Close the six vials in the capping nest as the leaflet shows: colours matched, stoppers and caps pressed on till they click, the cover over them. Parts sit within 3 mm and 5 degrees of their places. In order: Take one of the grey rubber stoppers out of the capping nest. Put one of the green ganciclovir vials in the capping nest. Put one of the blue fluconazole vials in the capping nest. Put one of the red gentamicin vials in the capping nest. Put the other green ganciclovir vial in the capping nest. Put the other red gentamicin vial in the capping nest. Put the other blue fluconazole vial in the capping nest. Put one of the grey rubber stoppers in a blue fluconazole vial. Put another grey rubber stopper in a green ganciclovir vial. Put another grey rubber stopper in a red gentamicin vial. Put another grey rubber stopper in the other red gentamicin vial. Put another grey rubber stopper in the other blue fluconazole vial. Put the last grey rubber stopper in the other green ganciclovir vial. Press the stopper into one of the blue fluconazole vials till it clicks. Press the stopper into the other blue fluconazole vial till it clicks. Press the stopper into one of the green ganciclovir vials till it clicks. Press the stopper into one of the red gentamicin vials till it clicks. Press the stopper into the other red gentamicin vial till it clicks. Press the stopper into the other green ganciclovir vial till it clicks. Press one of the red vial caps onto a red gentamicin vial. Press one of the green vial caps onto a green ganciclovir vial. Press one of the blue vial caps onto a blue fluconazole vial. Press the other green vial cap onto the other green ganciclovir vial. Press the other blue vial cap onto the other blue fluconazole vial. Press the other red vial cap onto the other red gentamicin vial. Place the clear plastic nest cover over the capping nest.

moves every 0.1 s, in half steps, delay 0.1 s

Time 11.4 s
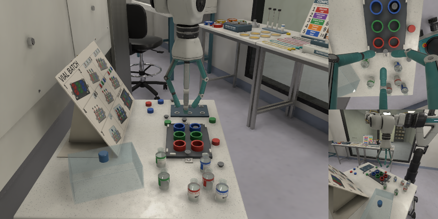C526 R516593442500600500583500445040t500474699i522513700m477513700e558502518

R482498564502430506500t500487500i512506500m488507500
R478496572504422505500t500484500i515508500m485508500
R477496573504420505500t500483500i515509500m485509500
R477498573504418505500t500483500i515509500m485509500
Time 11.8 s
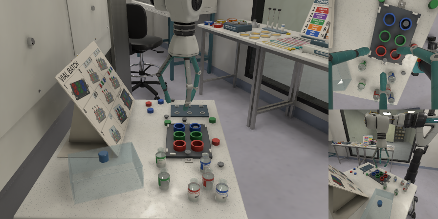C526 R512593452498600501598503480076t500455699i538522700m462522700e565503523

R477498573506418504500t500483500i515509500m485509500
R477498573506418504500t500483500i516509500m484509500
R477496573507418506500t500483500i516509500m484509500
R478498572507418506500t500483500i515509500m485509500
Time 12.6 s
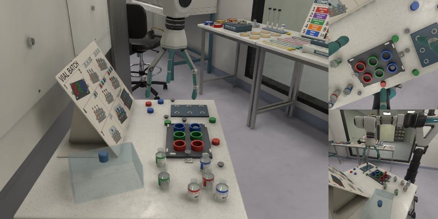C526 R504593475492600503579504561168t500410700i578545700m422545700e577504529

R498496510503486501500
Ri501500500m499501500
hold
hold
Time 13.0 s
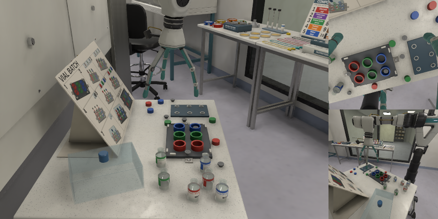C526 R503593477492600503575504566175t500403700i583548700m417548700e577504530

R504520498
R503542497
R503560497
R503568497
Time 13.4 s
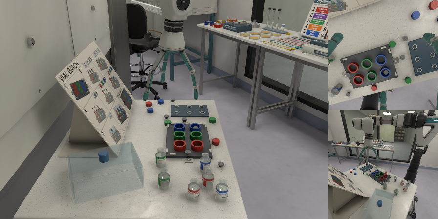C526 R503596477492600503575504566175t500403700i583548700m417548700e577505529

R504570498
R504570498
R504570498e482504494
R504570498
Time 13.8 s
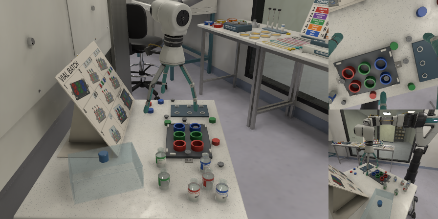C526 R503609477492600503575504566175t500403700i583548700m417548700e574506528

R504570498
R504566498
R504548498
hold
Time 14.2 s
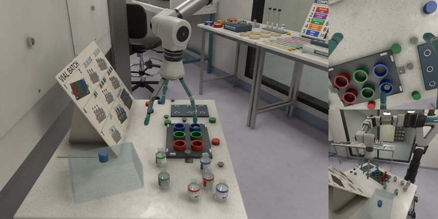C526 R503620476492600503575504566175t500403700i583548700m417548700e570507526

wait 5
R503498497
hold
hold
R503504497
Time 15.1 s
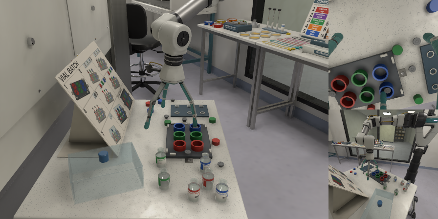C526 R503621476492600503575504566175t500403700i583548700m417548700e570508526

R504510498498500501500
R504512498
R504510498
R504506498
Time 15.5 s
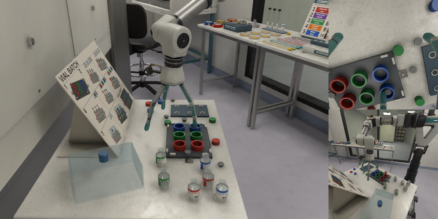C526 R503623476492600503575505566175t500403700i583548700m417548700e570508525

R504504498
R504502498
R504502498
hold
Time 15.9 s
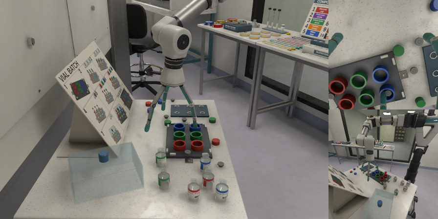C526 R504624476492600502575505566175t500403700i583548700m416548700e569508525

hold
hold
R503496501m500500499
hold
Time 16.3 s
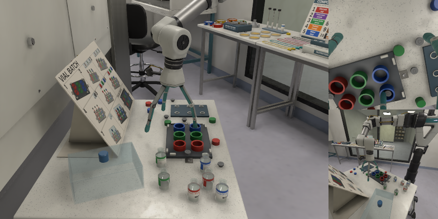C526 R504624476492600502575505566175t500403700i583548700m416548700e569508525

R501496497
R501498493
hold
hold
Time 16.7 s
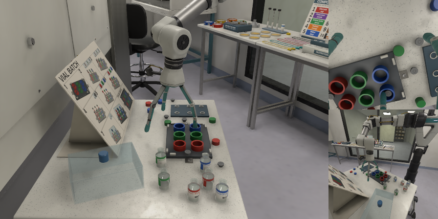C526 R504624476492600502575505566175t500403700i583548700m417549699e569508525

hold
Rm499498501
hold
hold
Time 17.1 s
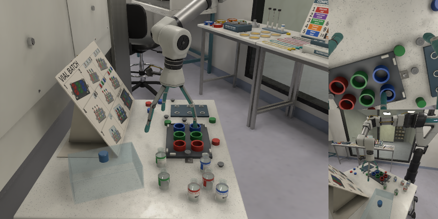C526 R504624476492600502575505566175t500403700i583548700m417549700e569508525

hold
R502496499m499498500
R503496501
R502496506
R505496507m499498500
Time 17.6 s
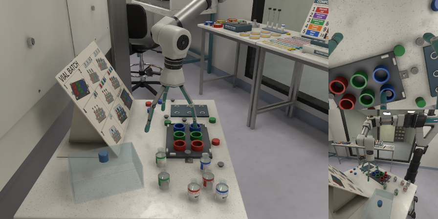C526 R504624476492600502575505566175t500403700i583548700m417549700e569508525

R505496507
R505496507
hold
hold
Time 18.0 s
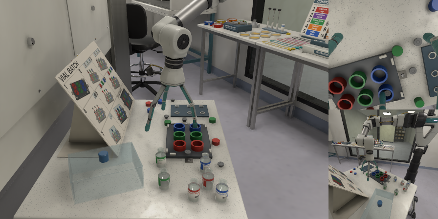C526 R504624477492600502575505566175t500403700i583548700m415547700e570508526

Rm501501500
R504498498
hold
Rm501501500
Rm501502500
hold
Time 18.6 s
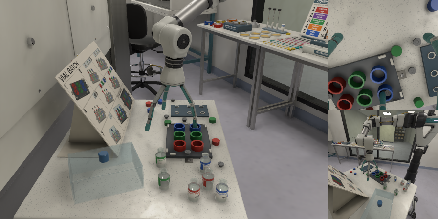C526 R504624477492600502575505566175t500403700i583548700m416547700e570508526

R504496498
R504492498m502502500
R503492497
R503496497
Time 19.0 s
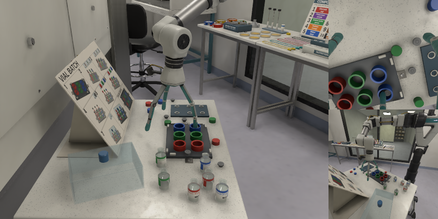C526 R504624477492600502575505566175t500403700i583548700m417548699e570508526

R503500497m499500500
R501504497m499499500
Rm499499500
R502502499
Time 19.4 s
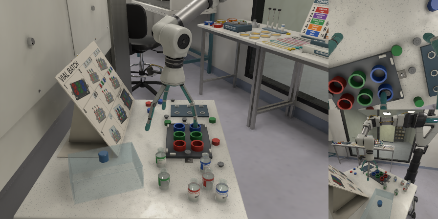C526 R504624477492600502575505566175t500403700i583548700m416548699e570508526

hold
hold
hold
Rm502500501
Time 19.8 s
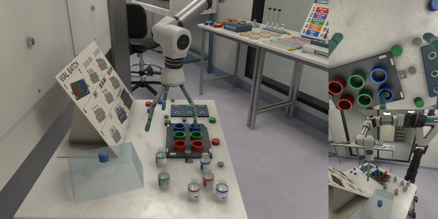C526 R504624477492600502575505566175t500403700i583548700m415548699e570508526

Rm503500501
hold
R504498498m501500500
Rm499500500
